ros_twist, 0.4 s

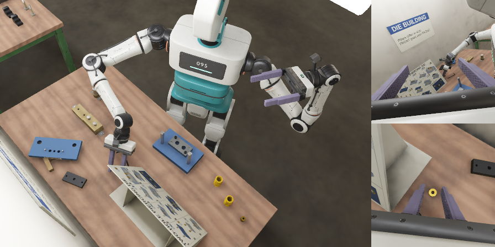R 586 -234 28, 54 1 -84, 1 -100 0, 42. L 282 251 491, 51 -85 -15, -85 -47 -22, 128. Base. Camera 1012 154 1283, -53 -12 -84, -32 94 7

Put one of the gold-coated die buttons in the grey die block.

right_twist: {linear: {x: 0.000, y: 0.000, z: 0.001}, angular: {x: 0.00, y: 0.00, z: 0.00}}
right_gripper: {position: 0.000}
left_twist: {linear: {x: 0.000, y: 0.000, z: 0.000}, angular: {x: 0.00, y: 0.00, z: 0.00}}
left_gripper: {position: 0.128}
cmd_vel: {linear: {x: 0.000, y: 0.000}, angular: {z: 0.000}}
